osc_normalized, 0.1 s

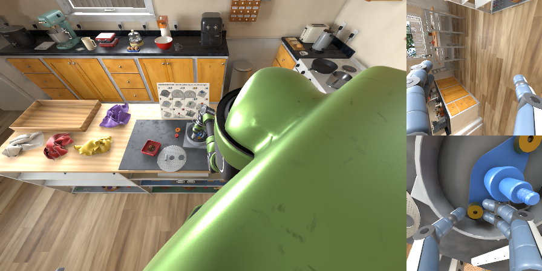R 430 -492 72, 0 0 -100, -32 -95 0, 28, tips 0 -23 145, 12 22 147, -12 22 147. L 408 408 267, 71 41 -57, -49 -28 -82, 126, tips 0 75 145, 12 -74 147, -12 -74 147. Base. Head -54 56. Camera 74 -59 922, 33 -45 -83, -81 -59 0

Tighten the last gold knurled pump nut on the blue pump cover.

[0.000, 0.000, 0.000, 0.000, 0.001, -0.014, 0.72, 0.000, 0.000, 0.000, 0.000, 0.000, 0.000, 0.000, 0.000, 0.000, 0.000, 0.000, 0.000, 0.000, 0.000, 0.000, -1.00, 0.000, 0.000, 0.000, 0.000, 0.000, 0.000, 0.000, 0.000, 0.000, 0.000, 0.000, 0.000, 0.000, 0.000]
